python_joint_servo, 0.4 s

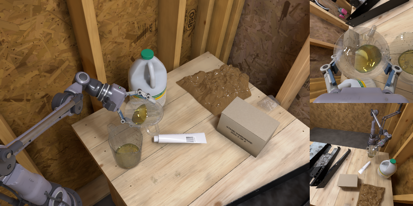R joints 10 -9 115 -63 85 -36, 293 -263 219, -7 -89 -46, -52 42 -74, 91. Camera -277 -360 983, 63 7 -77, 13 -99 1
arm.servo_j([0.171, -0.154, 2.006, -1.094, 1.488, -0.622])
arm.gripper.move(0.091)

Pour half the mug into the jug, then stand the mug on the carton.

arm.servo_j([0.232, -0.063, 1.902, -0.952, 1.566, -0.866])
arm.gripper.move(0.081)
